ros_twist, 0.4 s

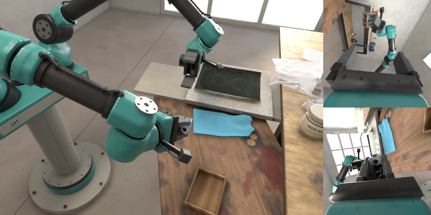R 799 34 202, 29 87 -40, 12 -45 -88, 25. L 703 241 231, 26 -96 0, 0 0 100, 94. Camera 987 -355 680, -40 61 -68, 83 55 0

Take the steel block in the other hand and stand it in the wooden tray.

right_twist: {linear: {x: 0.063, y: -0.042, z: -0.044}, angular: {x: -0.70, y: -0.18, z: -0.02}}
right_gripper: {position: 0.001}
left_twist: {linear: {x: 0.000, y: 0.001, z: 0.000}, angular: {x: 0.00, y: 0.00, z: 0.00}}
left_gripper: {position: 0.094}
